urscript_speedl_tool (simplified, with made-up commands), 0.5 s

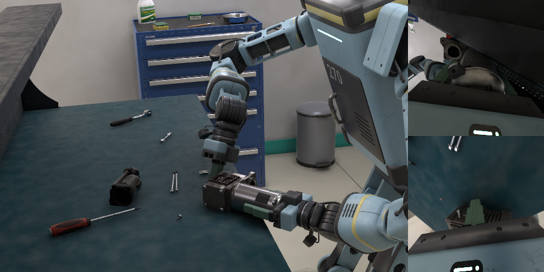R -11 666 1427, -28 90 -34, 52 43 73, 0. L 102 660 1318, -80 -2 60, -60 3 -80, 81. Base. Camera 697, -2 34 94, 100 5 0

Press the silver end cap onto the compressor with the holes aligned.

right: speedl(in_tool([0.018, -0.026, -0.051, 0.00, -0.01, -0.02]), a=5)
right: rq_move(162)
left: speedl(in_tool([0.001, -0.002, -0.082, -0.02, -0.02, -0.01]), a=5)
left: rq_move(55)
set_base([0.000, 0.000, 0.000])
